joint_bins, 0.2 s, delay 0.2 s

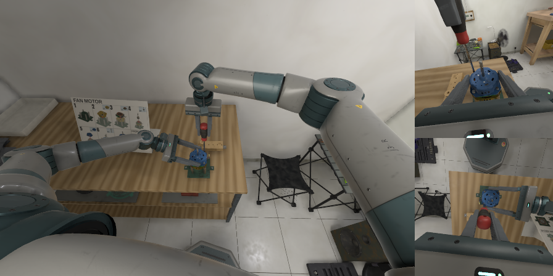R joints 85 -5 -94 78 -94 86 -107, 567 166 1117, 0 0 -100, -18 98 0, 31. L joints 31 58 -63 99 125 -33 96, 531 188 973, 23 -85 -47, -97 -26 0, 83. Torso joints 924. Base. Head 16 51. Camera 130 25 1643, 61 18 -78, 28 -96 0

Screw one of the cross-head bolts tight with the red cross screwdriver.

126 129 127 130 125 126 162 0 128 128 128 128 128 128 128 144 128 128 128 128 128 128
